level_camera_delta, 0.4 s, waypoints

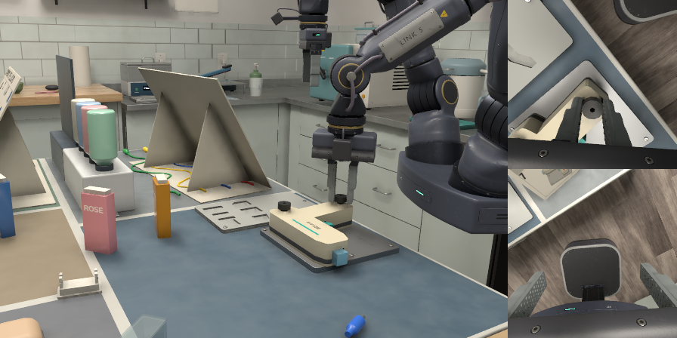R 141 94 1220, 0 100 0, -5 0 100, 110. L 168 280 866, 0 100 0, 96 0 -28, 23. Base. Camera 1195, 0 26 97, 100 -2 0

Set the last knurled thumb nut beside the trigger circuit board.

R500500500500500500500 L499500501501571501515 B500500500
